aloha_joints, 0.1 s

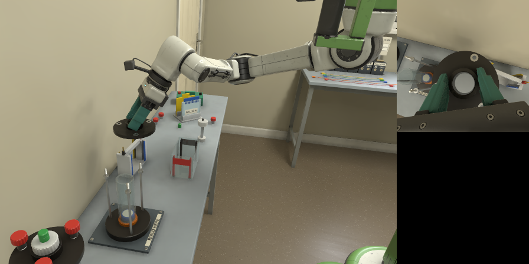R joints 27 67 -82 112 47 -84 -132, 902 229 245, 47 27 -84, 51 -86 0, 49. Torso joints 548. Base. Camera 546 929 619, 20 -86 -46, -97 -25 5
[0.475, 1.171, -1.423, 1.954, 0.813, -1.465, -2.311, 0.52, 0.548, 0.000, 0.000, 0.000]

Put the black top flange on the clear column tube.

[0.359, 1.168, -1.418, 1.925, 0.778, -1.478, -2.266, 0.44, 0.548, 0.000, 0.000, 0.000]
